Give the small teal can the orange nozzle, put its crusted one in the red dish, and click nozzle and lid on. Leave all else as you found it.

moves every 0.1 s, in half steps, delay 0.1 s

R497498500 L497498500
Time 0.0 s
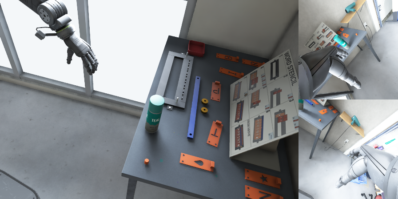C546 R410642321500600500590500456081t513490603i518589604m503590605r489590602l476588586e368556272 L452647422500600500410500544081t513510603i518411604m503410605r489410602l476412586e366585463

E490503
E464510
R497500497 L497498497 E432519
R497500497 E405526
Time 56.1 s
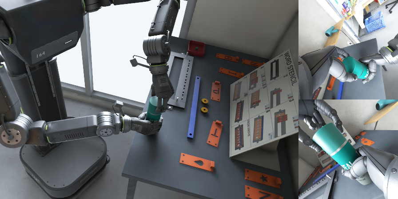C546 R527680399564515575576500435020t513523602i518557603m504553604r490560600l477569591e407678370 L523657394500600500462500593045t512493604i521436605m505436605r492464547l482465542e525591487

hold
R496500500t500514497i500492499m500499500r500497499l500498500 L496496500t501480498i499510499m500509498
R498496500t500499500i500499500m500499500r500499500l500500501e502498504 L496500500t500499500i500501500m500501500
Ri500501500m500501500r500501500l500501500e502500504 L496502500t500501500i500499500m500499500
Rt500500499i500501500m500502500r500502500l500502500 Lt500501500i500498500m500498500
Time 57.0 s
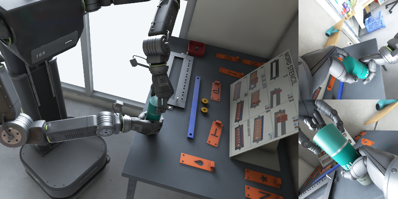C546 R527679399564515575576500435029t513518603i518561604m504557604r490564601l477573591e407678371 L523657394500600500462500593053t512497605i521431606m505432605r492464547l482465542e525591487

Rt500479501i499524500m500519501r500515501l500510497 Lt501510499i499487500m500484499r500502506
Rt500481499i499517500m500520500r500517501l500510495 L498496500t501507500i499491500m500489500r500501505l500500505
Rt500487499m500517500r500511500 L498484500t500503500i500495500r500500503
R494498498i500503499r500507500 L498468500r500500502l501500503
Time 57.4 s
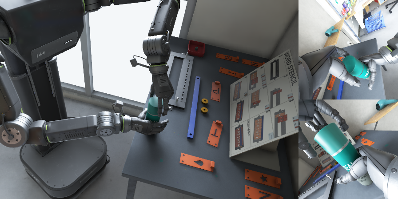C546 R527679399564516575576500435078t513494604i517587605m504582606r490584603l477586587e407678371 L523657394500600500462500593080t513508604i520416606m505415605r492466553l482467548e525591487

R484496486r500504500l500501500 L498450500r500500502
R471492473r500503500 L494434504
R455488451 L488424518
R442484435 L481422536e485466542
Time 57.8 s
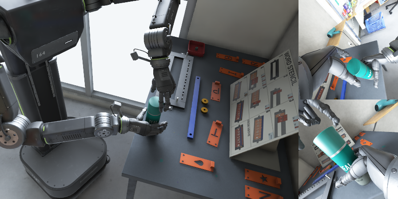C546 R524679397564516575576500435081t513490603i517589604m504589606r489590602l477588586e405678369 L523649394500600500462500593080t513507604i520415606m505414606r492466555l482467550e525589488

R432482422l499500500 L473432559
R426482418 L468448571
R428482422 L468462573
R438484431 L472472565
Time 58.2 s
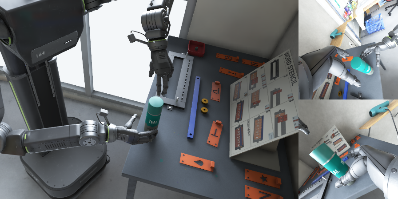C546 R514676384565516575576500435081t513490603i517589604m504589606r490590602l476587586e395673358 L519639403501600500462501593080t513507604i520415606m505414606r492466555l482467550e522584497

R459488455 L481482542
R477494477 L489492524
hold
hold
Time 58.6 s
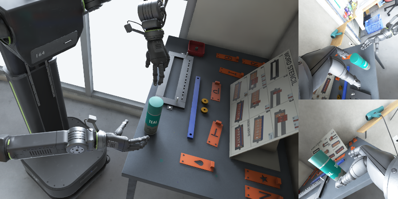C546 R507674377565516575576500435081t513490603i517589604m504589606r490590602l476588586e387667350 L517636410501600500462500593080t513507604i520415606m505414606r492466555l482467550e520585506

hold
hold
hold
hold
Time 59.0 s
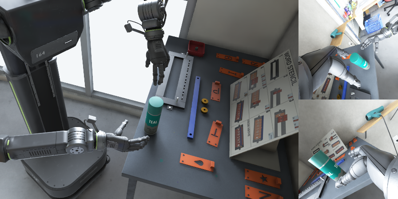C546 R507674377564516575576500435081t513490603i517589604m504589606r490590602l476588586e387667349 L517636410500600500462500593080t513507604i520415606m505414606r492466555l482467550e520585506

hold
hold
hold
hold
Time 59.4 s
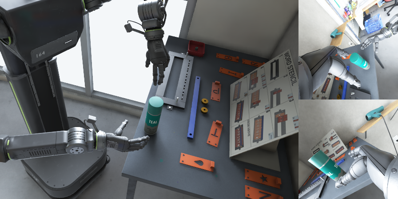C546 R507674376564516575576500435081t513490603i517589604m504589606r490590602l476588586e387667349 L517636410500600500462500593080t513507604i520415606m505414606r492466555l482467550e520585506

hold
hold
hold
hold
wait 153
done
